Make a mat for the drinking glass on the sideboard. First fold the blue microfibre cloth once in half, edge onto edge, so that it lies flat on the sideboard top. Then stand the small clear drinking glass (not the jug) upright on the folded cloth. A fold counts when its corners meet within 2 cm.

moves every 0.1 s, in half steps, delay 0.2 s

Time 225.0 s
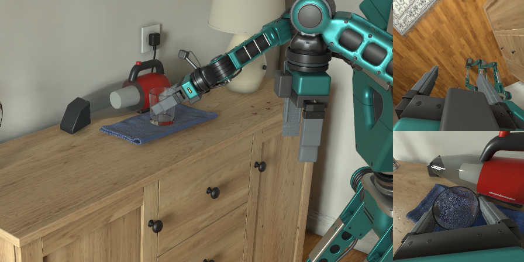C522 R479661696418556509511501599094e580605732 L547605494500600500488500599094e611583479

hold
hold
hold
hold
hold
hold
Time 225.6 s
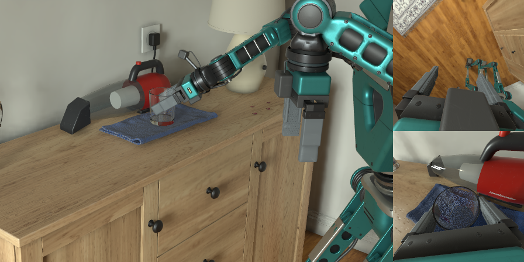C522 R479661696418556509511501599094e580605732 L547605494500600500488500599094e611583479

R508488500
R517472498
R528452498
R535438497
R543434496
R548436493
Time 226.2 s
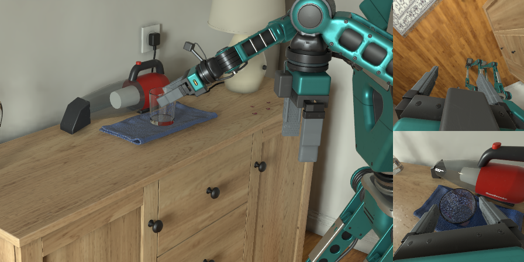C522 R484654695418556509511501599094e585605734 L547605494500600500488500599094e611583479

R558444489
R568454485
R558466486
R541478491
R520492495
